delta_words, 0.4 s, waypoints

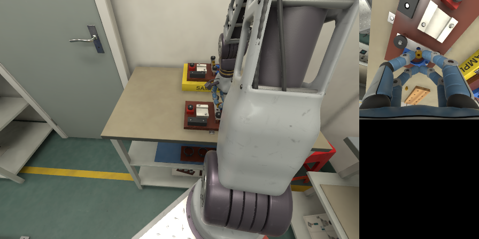R 187 451 512, 9 99 5, -43 -1 90, 11, tips 18 -14 147, 18 13 146, -18 7 144, -18 -6 144. Base. Camera 543, 0 74 67, 100 0 0

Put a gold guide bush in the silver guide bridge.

R left 1 down 3 near 1 tipaway 0 close 11t500508497i500490496m500496499r500503498
